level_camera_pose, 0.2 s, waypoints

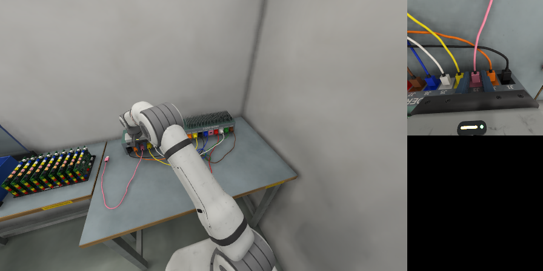R -354 597 610, -5 99 16, -95 0 -30, 27. Base. Camera 644, 0 64 77, 100 0 0
R411649402495599516405500470027 B500500500

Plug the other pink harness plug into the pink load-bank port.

R411647403
